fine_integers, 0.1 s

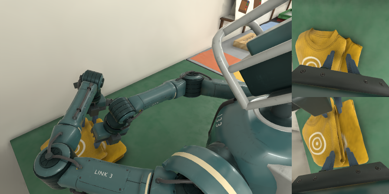R 426 242 78, 40 22 -89, -8 -96 -28, 36. L 557 230 76, 18 19 -97, -9 -97 -21, 37. Base. Camera -24 410 638, 61 -50 -62, -65 -76 -1
42632,24154,7791,-28178,1964,-5706,3568,55748,23008,7569,-29254,1629,-2465,3673,0,0,0

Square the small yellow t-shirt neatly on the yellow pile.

42704,24219,7693,-28176,1967,-5711,3568,55745,23088,7476,-29257,1605,-2456,3425,0,0,0
